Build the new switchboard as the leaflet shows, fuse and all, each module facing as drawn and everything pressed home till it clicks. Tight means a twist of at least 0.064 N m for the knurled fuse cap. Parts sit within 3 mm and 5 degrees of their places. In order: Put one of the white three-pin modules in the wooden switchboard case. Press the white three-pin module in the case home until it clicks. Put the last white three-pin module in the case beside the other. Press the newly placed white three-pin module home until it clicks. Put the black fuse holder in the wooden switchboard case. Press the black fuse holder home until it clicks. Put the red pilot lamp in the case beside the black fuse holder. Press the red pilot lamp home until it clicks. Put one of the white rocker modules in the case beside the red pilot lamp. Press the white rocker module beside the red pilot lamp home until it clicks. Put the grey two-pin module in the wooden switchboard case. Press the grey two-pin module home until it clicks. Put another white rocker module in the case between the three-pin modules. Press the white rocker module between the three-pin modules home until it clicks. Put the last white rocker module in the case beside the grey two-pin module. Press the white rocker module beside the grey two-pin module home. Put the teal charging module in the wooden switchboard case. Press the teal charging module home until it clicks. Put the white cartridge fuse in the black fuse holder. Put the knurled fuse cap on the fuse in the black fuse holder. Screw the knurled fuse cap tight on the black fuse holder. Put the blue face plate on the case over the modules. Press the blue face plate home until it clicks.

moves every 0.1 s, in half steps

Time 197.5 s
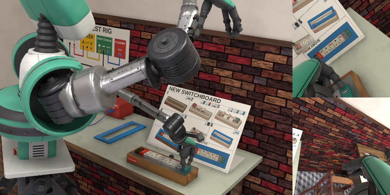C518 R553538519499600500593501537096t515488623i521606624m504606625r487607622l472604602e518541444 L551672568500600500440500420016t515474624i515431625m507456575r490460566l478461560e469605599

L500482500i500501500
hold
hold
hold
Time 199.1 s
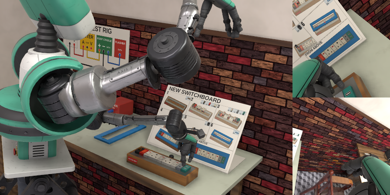C518 R553538519499600500593501537096t515488623i521606624m504606625r487607622l472604602e518541444 L551669568500600499440499420016t515475624i515432625m507456575r490460566l478461560e457630581

L500500500e481530440
L500500500e489516465
Le495504488
hold
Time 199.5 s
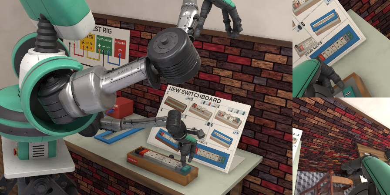C518 R553538519499600500593501537096t515488623i521606624m504606625r487607622l472604602e518541444 L551669568500600500440500420016t515475624i515432625m507456575r490460566l478461560e455634573

hold
hold
L495484504500498500500
L486468512502496499500
L461468531502490499500
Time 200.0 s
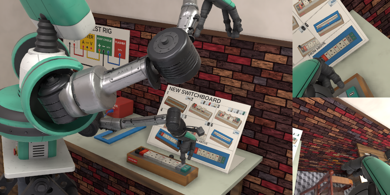C518 R553538519499600500593501537096t515488623i521606624m504606625r487607622l472604602e518541444 L550666569501600500441501419016t515475624i515432625m507456575r490460566l478461560e454634574

L432476553500486500500
L417486566498482501500
L411496568500482503500
L412500567501480502500
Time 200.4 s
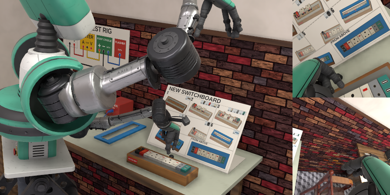C518 R553538519499600500593501537096t515488623i521606624m504606625r487607622l472604602e518541444 L534663581501600500452500412016t515475624i515432625m507456575r490460566l478461560e441640580

L412500567501480502500e430514538
L412500567501480502500
L411498568501482502500
L411498568498482501500
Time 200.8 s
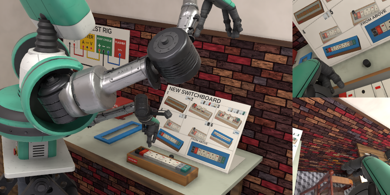C518 R553538519499600500593501537096t515488623i521606624m504606625r487607622l472604602e518541444 L514663595501600500465501406016t515475624i515432625m507456575r490460566l478461560e425643587

L412500567498480501500
L412500567501480502500
L414500568501480502500e424490525
L414500568501480502500
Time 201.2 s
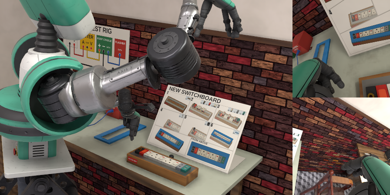C518 R553538519499600500593501537096t515488623i521606624m504606625r487607622l472604602e518541444 L495663610501600500479500402016t515475624i515432625m507456575r490460566l478461560e408642592

L412498567501482502500
L412498567501482502500
L415498567501480502500
L415498567500480500500
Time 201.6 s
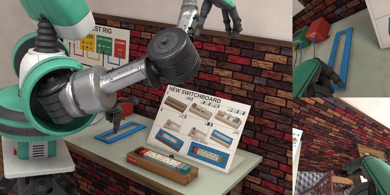C518 R553538519499600500593501537096t515488623i521606624m504606625r487607622l472604602e518541444 L476663624500600500493500400016t515475624i515432625m507456575r490460566l478461560e392638592

L415500567500482500500e434476493
L415500567501482502500e437474491
L415498567501480502500e446478486
L414498565501480502500
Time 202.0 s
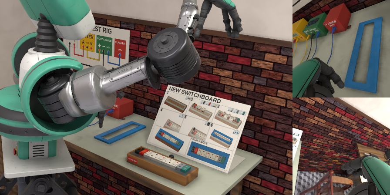C518 R553538519499600500593501537096t515488623i521606624m504606625r487607622l472604602e518541444 L457663638500600500507500400016t515475624i515432625m507456575r490460566l478461560e378633589

L414500568501480502500
L414500568501480502500
L415500567500482500500e470486483
L415498567500482500500e474486488
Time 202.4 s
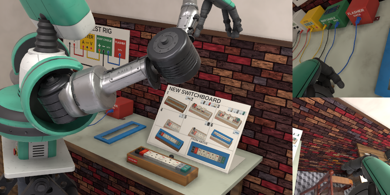C518 R553538519499600500593501537096t515488623i521606624m504606625r487607622l472604602e518541444 L437663652500600499521499402016t515475624i515432625m507456575r490460566l478461560e371630584

L414498568501480502500e481490490
L414500568501480502500e486492493
L418506564503482500500e490492498
L435524553503484500500e495496497
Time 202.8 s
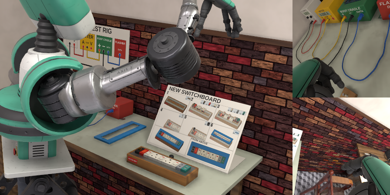C518 R553538519499600500593501537096t515488623i521606624m504606625r487607622l472604602e518541444 L419664666500600500535500406016t515475624i515432625m507456575r490460566l478461560e367628583

L451544539501488502500e499502496
L476548521e502504493
L492540506e502506493
L500522500
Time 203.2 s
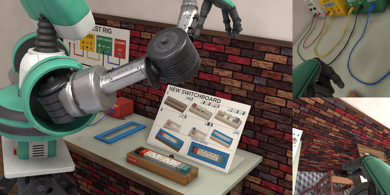C518 R553538519499600500593501537096t515488623i521606624m504606625r487607622l472604602e518541444 L412672671500600500540500408016t515475624i515432625m507456575r490460566l478461560e368629582

hold
hold
hold
L492502494
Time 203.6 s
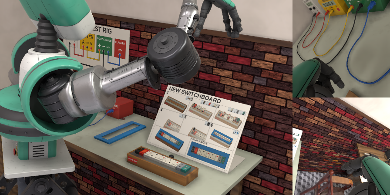C518 R553538519499600500593501537096t515488623i521606624m504606625r487607622l472604602e518541444 L412674671499600500540500408016t515475624i515432625m507456575r490460566l478461560e368629582

L485506489
L488514492500500497500
L493522495
L499524498
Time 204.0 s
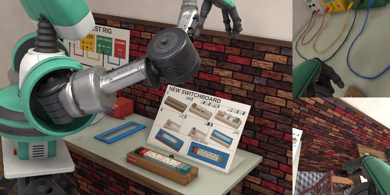C518 R553538519499600500593501537096t515488623i521606624m504606625r487607622l472604602e518541444 L409677669501600500540500408016t515475624i515432625m507456575r490460566l478461560e367630579

L500522500
L500516500
L500510500
L500504500
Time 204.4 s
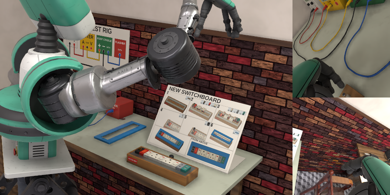C518 R553538519499600500593501537096t515488623i521606624m504606625r487607622l472604602e518541444 L410681669501600500540500408016t515475624i515432625m507456575r490460566l478461560e367630578

hold
hold
L500500500500500503500t500496500i500504500
L499500498
Lt500496500i500504500
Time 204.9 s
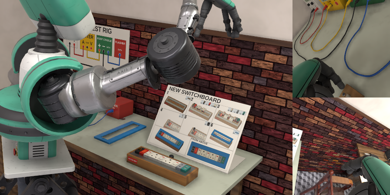C518 R553538519499600500593501537096t515488623i521606624m504606625r487607622l472604602e518541444 L409681669499600500540500408012t515472624i515434625m507456575r490460566l478461560e368630578

Lt500497500i500504500
Lt500497500i500504500
Lt500497500i500505500
Lt500497500i500505500
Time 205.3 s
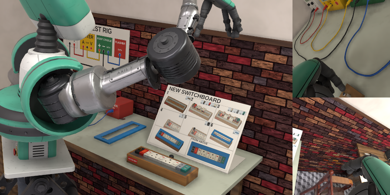C518 R553538519499600500593501537096t515488623i521606624m504606625r487607622l472604602e518541444 L409681669499600500540500408006t515468624i515439625m507456575r490460566l478461560e367630578

Lt500497500i501505500
Lt500496500i501505500
Li501505500
Lt500496500i501505500
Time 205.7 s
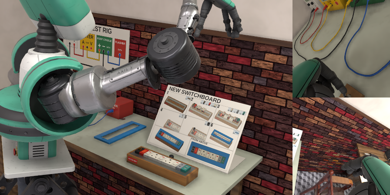C518 R553538519499600500593501537096t515488623i521606624m504606625r487607622l472604602e518541444 L409681669499600500540500408000t515465624i516444626m506456575r490460566l478461560e367630578

Lt499500500i500502500
Lt500496499i500505498m500501498r500500498l500500499
Lt501495498i501506497m500500497r500500497l501500497
Lt501492498i501507498m500500497
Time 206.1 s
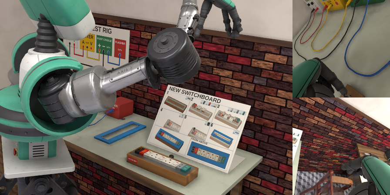C518 R553538519499600500593501537096t515488623i521606624m504606625r487607622l472604602e518541444 L409681669499600500540500408000t515464624i516447625m507456573r490460565l479461558e367630578

Lm500500497r500500497l501499497
Lt500495499i500505499m500500497r500500497
Li501506498m500500497
L502494499r500499498l500500499
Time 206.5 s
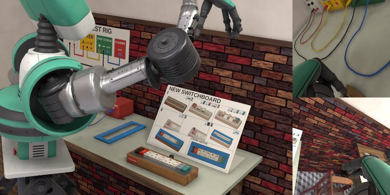C518 R553538519499600500593501537096t515488623i521606624m504606625r487607622l472604602e518541444 L409681669499600500540500408000t515464624i516446626m507456569r490460561l479460555e367630578

L502484499i501505498
L500466500e492490506
L500448500e491488511
L503422497500502500500e490486513
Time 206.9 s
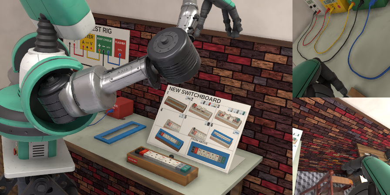C518 R553538519499600500593501537096t515488623i521606624m504606625r487607622l472604602e518541444 L409676669499600500540500408000t515464624i516446626m507456568r490459560l479460555e366629579

L512406490500506500500e489486515
L538422470500524500500e487484509
L565452450498542501500e484486500
L582478438498552501500e483486496
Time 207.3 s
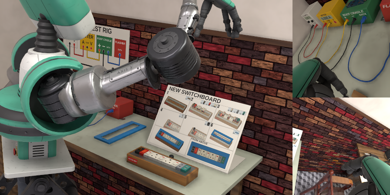C518 R553538519499600500593501537096t515488623i521606624m504606625r487607622l472604602e518541444 L417658664499600500524501403000t515464624i516446626m507456568r490459560l479460555e363626581

L587494436499556498500e485486497
L589500432499558498500t501494498i501506498e487486503
L589502432500558500500m500500499l500499499e492486512
L590502434500558500500r499500499
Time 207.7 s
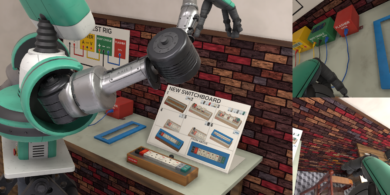C518 R553538519499600500593501537096t515488623i521606624m504606625r487607622l472604602e518541444 L436657650499600501483501402000t515463624i516446626m507456568r490459560l479460554e361623582

L590500434499558498500m500500499
L592500432499558498500m500500499
L590500434499558498500
L590500434499558498500e521484558
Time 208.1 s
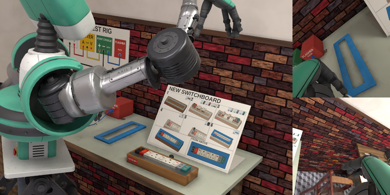C518 R553538519499600500593501537096t515488623i521606624m504606625r487607622l472604602e518541444 L454657638499600501448500415000t515463624i516446626m507456567r490459559l478459554e363621590

L589502432499558498500
L590502434499558498500
L590500434497558500500
L590500434499558498500
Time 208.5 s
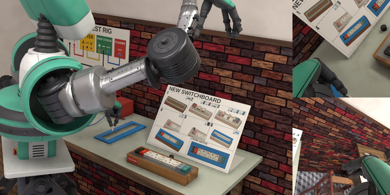C518 R553538519500600500593501537096t515488623i521606624m504606625r487607622l472604602e518541444 L476657623499600500414500449000t515463624i516446626m507456567r490459559l478459554e371617605

L590500436499558498500
L590500436499558498500
L587500439499556498500
L581510444499552498500e585516522
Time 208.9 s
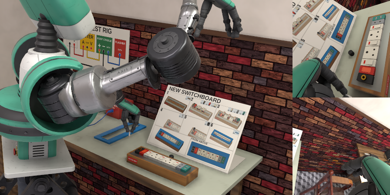C518 R553538519500600500593500537096t515488623i521606624m504606625r487607622l472604602e518541444 L496657609499600500401499489000t515463624i516446626m507456567r490459559l478459554e388614619

L570522453499544498500
L545530470499528498500
L517534489
L503522497
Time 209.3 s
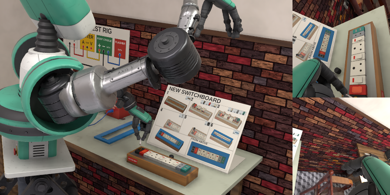C518 R553538519499600500593501537096t515488623i521606624m504606625r487607622l472604602e518541444 L506662603499600500401499511000t515463624i516446626m507456567r490459559l478459554e399619619

L500508500t501496499i501505499
Lm500500501
Lr500500501l501500501
hold
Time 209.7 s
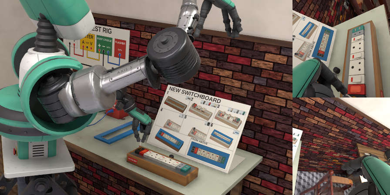C518 R553538519499600500593501537096t515488623i521606624m504606625r487607622l472604602e518541444 L506664603500600500401500511000t516464624i517446626m507456567r490459560l478459554e399619619

hold
L501500507480500514500
L500502513464500525500
L501502510468500522500
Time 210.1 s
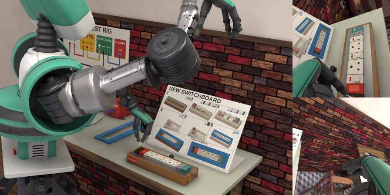C518 R553538519500600500593500537096t515488623i521606624m504606625r487607622l472604602e518541444 L506664603493599491401494511000t516464624i517446626m507456568r490459560l479459555e402619619

L501504504483500511500
hold
L499502498
L499502498
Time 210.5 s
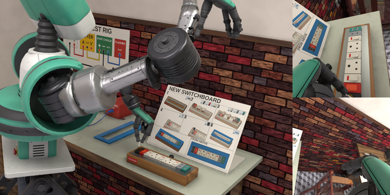C518 R553538519499600500593501537096t515488623i521606624m504606625r487607622l472604602e518541444 L506665603486597480401488512000t516464624i517446626m507456568r490459560l479459555e405620619

L500502500
hold
hold
hold
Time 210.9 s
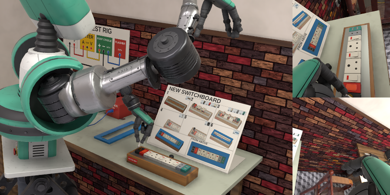C518 R553538519499600500593501537096t515488623i521606624m504606625r487607622l472604602e518541444 L506666603486597480401488512000t516464624i517446626m507456568r490459560l479459555e404620619

hold
hold
L500502500497500503500
L501504502495500507500
L501502502496500508500
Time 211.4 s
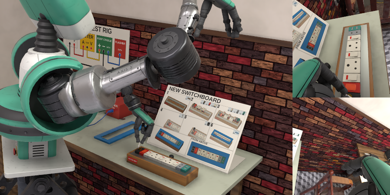C518 R553538519499600500593501537096t515488623i521606624m504606625r487607622l472604602e518541444 L506666604483596478402486513000t516464624i517446626m507456568r490459560l479459555e406620619

L500504500496500508500
L502506499
L500508500500500503500
L500508500
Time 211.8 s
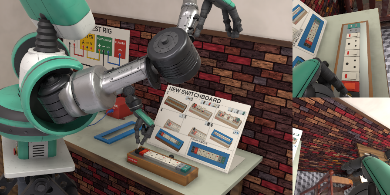C518 R553538519499600500593501537096t515488623i521606624m504606625r487607622l472604602e518541444 L506668603480595476402482513000t516464624i517446626m507456568r490459560l479459555e408621619

L500508500
L500510500
L500510500
L499510498
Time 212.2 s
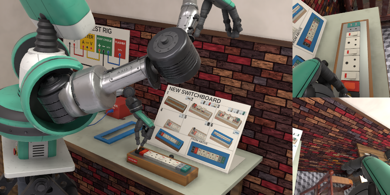C518 R553538519499600500593501537096t515488623i521606624m504606625r487607622l472604602e518541444 L506669603480595476402483513000t516464624i517446626m507456568r490459560l479459555e408621619

L500498500
L497496500
L498496501
hold
hold
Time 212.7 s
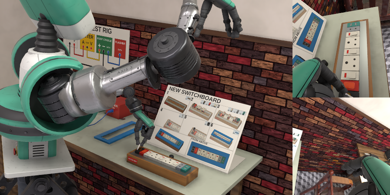C518 R553538519499600500593501537096t515488623i521606624m504606625r487607622l472604602e518541444 L506669603480595477402482513000t516464624i517447626m507456568r490459560l479459555e408621619

hold
L500494500
L499488498
L499486498
L500486500
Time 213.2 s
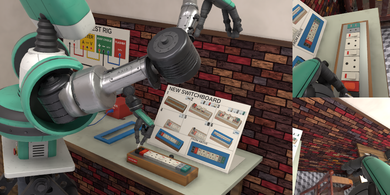C518 R553538519499600500593501537096t515488623i521606624m504606625r487607622l472604602e518541444 L505667603480595477402482513000t516464624i517447626m507456568r490459560l479459555e408621619

hold
hold
hold
L500500500498500504500
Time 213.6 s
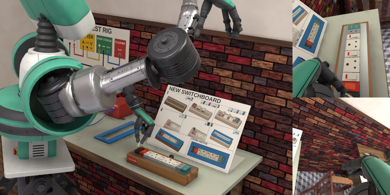C518 R553538519499600500593501537096t515488623i521606624m504606625r487607622l472604602e518541444 L506666603480595477402482513000t516464624i517447626m507456568r490459560l479459555e408620619

L501502502493500511500
L504502502489500518500
L504504502488500520500
L503506500492500515500
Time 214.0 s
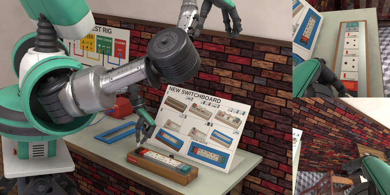C518 R553538519499600500593501537096t515488623i521606624m504606625r487607622l472604602e518541444 L506667603470590470405473514000t516464624i517447626m507456568r490459560l479459555e414621619

L501508502
L498508501500500503500
L498506501
L500506500
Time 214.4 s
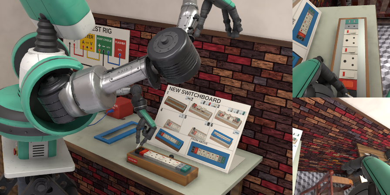C518 R553538519499600500593501537096t515488623i521606624m504606625r487607622l472604602e518541444 L506668604466589469406470515000t516464624i517447626m507456568r490459560l479459555e415622618

L500508500
L500508500
L500508500
L499508498
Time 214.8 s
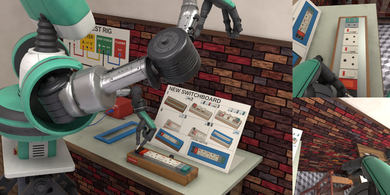C518 R553538519499600500593501537096t515488623i521606624m504606625r487607622l472604602e518541444 L506670604466589469406470515000t516464624i517447626m507456568r490459560l479459555e415622618

L499508498
L499508498
L500496500
hold
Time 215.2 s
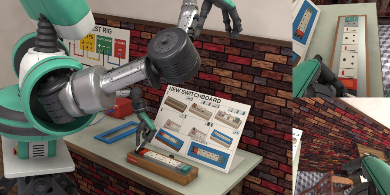C518 R553538519499600500593501537096t515488623i521606624m504606625r487607622l472604602e518541444 L506671603466589469406470515000t516463624i517447626m507456568r490459560l479459555e415622618

hold
hold
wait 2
Lt500498500i500503499
Lt500499500i500501500
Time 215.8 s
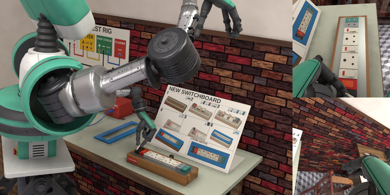C518 R553538519499600500593501537096t515488623i521606624m504606625r487607622l472604602e518541444 L506670604466589469406470515000t515464624i517447626m507456568r490459560l479459555e415622618

Lt500501500i500499500
L499500498t500501500i500498500
Lt500502500i500498500
Lt500503500i500497500
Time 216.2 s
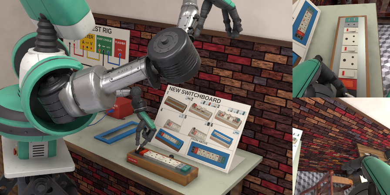C518 R553538519499600500593501537096t515488623i521606624m504606625r487607622l472604602e518541444 L506670603466589469406470515000t515465625i517445626m507456568r490459560l479459555e415622618

Lt500508500i499490500m500500502r500500502l500500501
Lt500510500i499488500m500500504r500501503l500500502
Lt500506500m500500505
Lt500502500m500501503r500501503l500500502
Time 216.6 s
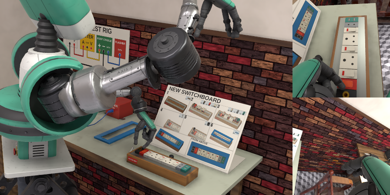C518 R553538519499600500593501537096t515488623i521606624m504606625r487607622l472604602e518541444 L506670603466589469406470515014t515474625i516434626m507456571r490460563l478459556e415622618

Li499499499m500500502r500500502
Lm500500502r500500502
Ll500501501
Lr500500501
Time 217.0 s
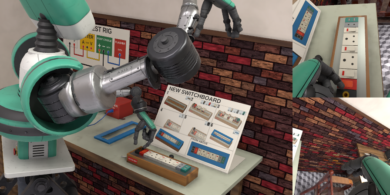C518 R553538519499600500593501537096t515488623i521606624m504606625r487607622l472604602e518541444 L506670603466589469406470515014t515474625i515433625m507457574r490460565l478460558e415622618

hold
Ll501500501
L500496500
L500492500l501501501
L500482500
L500472500
